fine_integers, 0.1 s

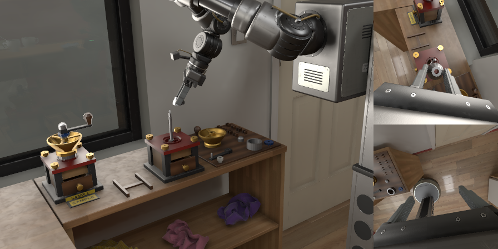R 454 -282 368, 0 0 -100, 0 -100 0, 110. L 416 418 262, 26 43 -87, 86 -50 1, 38. Base. Camera -781 1090 674, 81 -47 -35, -52 -85 -5
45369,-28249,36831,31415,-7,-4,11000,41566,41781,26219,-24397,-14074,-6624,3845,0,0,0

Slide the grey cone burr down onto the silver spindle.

45444,-28228,36795,31415,-6,-9,11000,41327,41982,25298,-24056,-14493,-6415,0,5,0,-4
